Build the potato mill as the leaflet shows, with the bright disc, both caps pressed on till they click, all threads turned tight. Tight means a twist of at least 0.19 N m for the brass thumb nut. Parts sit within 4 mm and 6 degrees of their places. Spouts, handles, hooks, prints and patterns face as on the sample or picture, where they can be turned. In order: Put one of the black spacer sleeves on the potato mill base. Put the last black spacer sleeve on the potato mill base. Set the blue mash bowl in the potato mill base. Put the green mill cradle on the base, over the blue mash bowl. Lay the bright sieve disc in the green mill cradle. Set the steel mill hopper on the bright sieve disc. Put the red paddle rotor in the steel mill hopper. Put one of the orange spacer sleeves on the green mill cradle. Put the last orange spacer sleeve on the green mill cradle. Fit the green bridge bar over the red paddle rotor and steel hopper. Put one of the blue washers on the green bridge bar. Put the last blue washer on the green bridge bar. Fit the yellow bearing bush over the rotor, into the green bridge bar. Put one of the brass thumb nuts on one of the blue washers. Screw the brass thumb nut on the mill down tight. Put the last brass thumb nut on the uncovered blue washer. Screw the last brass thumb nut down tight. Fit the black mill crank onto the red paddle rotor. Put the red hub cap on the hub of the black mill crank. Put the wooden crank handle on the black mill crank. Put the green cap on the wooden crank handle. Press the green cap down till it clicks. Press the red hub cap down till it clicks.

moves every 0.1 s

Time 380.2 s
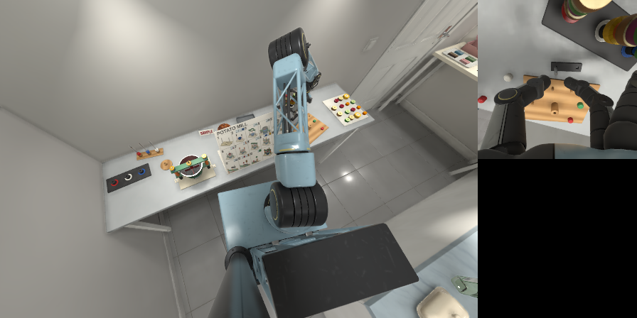C563 R605720463503600502568497573023t500476676i530625657m500522678r470625656e541581394

hold
hold
R499500499
R499502499
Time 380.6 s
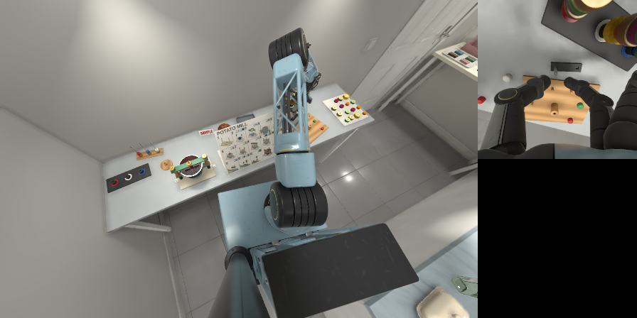C563 R605721463503600503568496573023t500476676i530625657m500522678r470625656e542581394

R499510499
R499519498
R499525498e502517506
R500523499e502516505
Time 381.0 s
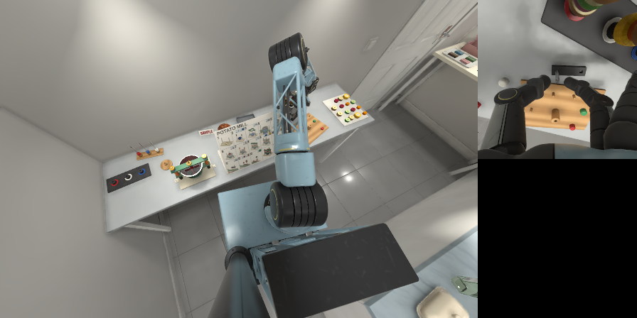C563 R604728463503600502568497573023t500476676i530625657m500522678r470625656e542585395

R500514499e502510503
Re501503501
R500500500
hold
